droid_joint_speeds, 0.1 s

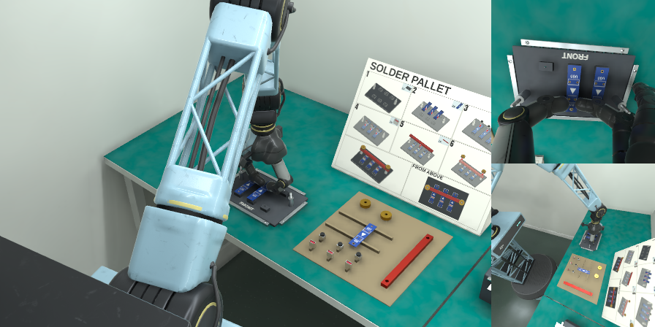R joints -8 50 14 97 -17 36 -48, 724 220 19, -1 1 -100, 20 98 1, 9, tips 0 -19 157, 30 110 168, 0 13 160, -30 111 168. Torso joints 497. Camera -319 -404 1022, 67 43 -61, 50 -86 -6

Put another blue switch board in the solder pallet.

[0.00, 0.00, 0.00, 0.00, 0.00, 0.00, 0.00, 0.96, 0.000, 0.000, 0.000, 0.000, 0.000, 0.000, 0.000, 0.012, 0.012, 0.000, 0.000, 0.000, 0.000]
